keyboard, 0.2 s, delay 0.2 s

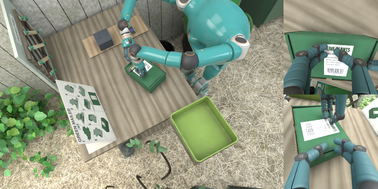R -182 1152 745, 23 57 -79, -89 -21 -41, 15, tips 0 -17 145, 12 15 147, -12 15 146. L -136 1153 640, 0 100 -7, -72 5 69, 14, tips 0 16 145, 12 -15 146, -12 -15 147. Base. Camera 1254, -10 92 39, 99 11 0

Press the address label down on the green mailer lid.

-
